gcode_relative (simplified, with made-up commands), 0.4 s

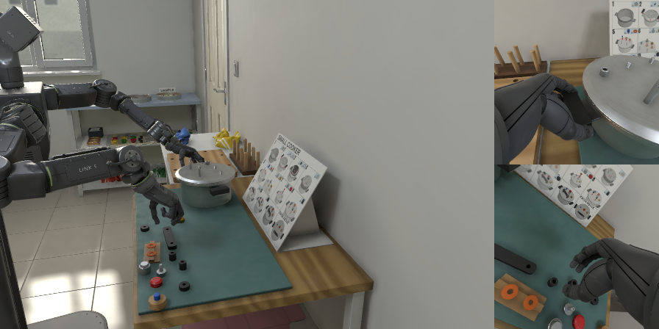R 387 -427 131, -6 7 -100, 96 -25 -8, 28, tips 13 19 104, 20 60 106, 6 60 105, -8 34 55, -18 33 50. L 610 54 91, 0 -64 -77, -100 -1 1, 60, tips 12 -11 105, 17 -82 105, 3 -83 105, -11 -80 102, -24 -80 90. Base. Camera 184 -1386 624, 40 86 -33, 91 -42 0

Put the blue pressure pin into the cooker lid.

T1 G91 G1 X-33.0 Y-80.7 Z-16.4 A-2.0 B-2.2 C2.5 S28.2
T2 G91 G1 X0.0 Y0.0 Z0.0 A0.0 B0.0 C0.0 S44.8
T2 M100 (thumb) -0.8 5.6 0.8
T2 M100 (index) 0.1 -5.2 -0.3
T2 M100 (middle) 0.0 -1.0 -0.1
T2 M100 (ring) -0.1 1.0 0.0
